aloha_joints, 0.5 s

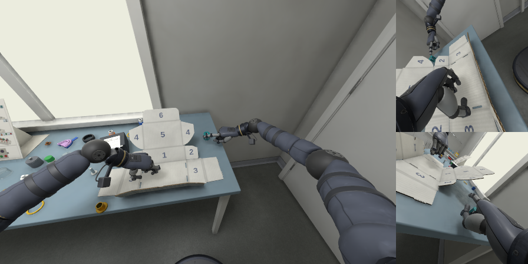R joints 67 37 -78 52 137 -58 -86, 650 -178 8, 10 36 -93, 23 90 37, 0, tips 30 83 86, 27 143 97, 5 41 64, -10 37 59, -21 38 55. L joints 48 57 -54 115 83 -64 -28, 459 174 45, 4 3 -100, -27 96 2, 21, tips 17 -22 106, 17 -72 107, 6 -43 74, -10 -40 66, -22 -39 60. Torso joints 630. Base. Camera 134 -9 551, 76 -8 -65, -10 -99 0
[0.833, 0.998, -0.945, 2.002, 1.454, -1.115, -0.492, 0.22, 0.017, -0.022, 0.106, 0.017, -0.072, 0.107, 0.006, -0.043, 0.074, -0.010, -0.040, 0.066, -0.022, -0.039, 0.060, 1.161, 0.640, -1.355, 0.916, 2.398, -1.007, -1.501, 0.00, 0.030, 0.083, 0.086, 0.027, 0.143, 0.097, 0.005, 0.041, 0.064, -0.010, 0.037, 0.059, -0.021, 0.038, 0.055, 0.630, 0.000, 0.000, 0.000]

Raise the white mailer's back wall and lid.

[0.670, 1.352, -0.840, 2.029, 1.666, -0.959, -0.583, 0.25, 0.016, -0.019, 0.106, 0.016, -0.075, 0.107, 0.006, -0.043, 0.074, -0.010, -0.040, 0.066, -0.021, -0.039, 0.060, 1.161, 0.640, -1.355, 0.916, 2.398, -1.006, -1.502, 0.00, 0.030, 0.083, 0.086, 0.027, 0.143, 0.097, 0.005, 0.041, 0.064, -0.010, 0.038, 0.059, -0.021, 0.038, 0.056, 0.630, 0.000, 0.000, 0.000]
